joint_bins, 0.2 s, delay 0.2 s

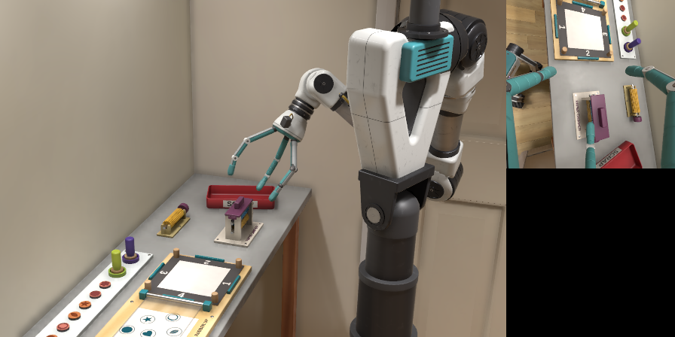R joints 7 20 -17 133 50 -100 48, 439 -53 175, 17 57 -80, 99 -11 13, 123, tips 0 -67 200, 59 34 200, -59 34 200. Torso joints 491. Base. Camera -744 1154 898, 65 -66 -37, -71 -70 1

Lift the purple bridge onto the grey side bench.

155 131 98 107 122 122 111 130 128 134 128 123 124 128 133 124 128 128 128 128 128
